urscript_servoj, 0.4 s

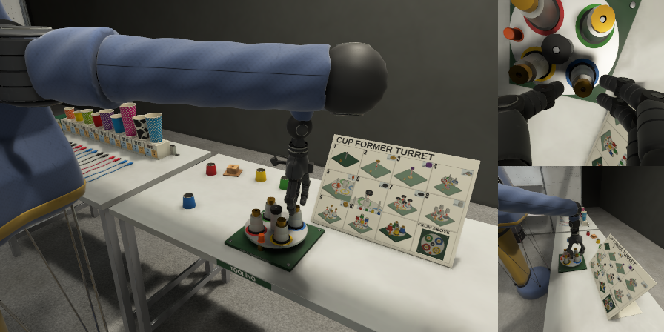R joints 88 66 -104 107 -74 -5 119, 663 -486 126, 1 1 -100, 98 19 1, 49, tips 0 -36 176, 15 35 178, -15 35 178. Torso joints 836. Base. Camera -248 -944 710, 75 53 -40, 57 -82 -2
servoj([1.5386, 1.1522, -1.8220, 1.8631, -1.2949, -0.0957, 2.0769])
rq_move(173)
set_thumb([0.000, -0.036, 0.176])
set_index([0.015, 0.035, 0.178])
set_middle([-0.015, 0.035, 0.178])
set_torso([0.836])
set_base([0.000, 0.000, 0.0000])

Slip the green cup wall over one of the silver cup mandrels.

servoj([1.5686, 1.0879, -1.7969, 1.8223, -1.3451, -0.0640, 1.9912])
rq_move(172)
set_middle([-0.015, 0.036, 0.178])
set_base([0.000, 0.000, 0.0005])
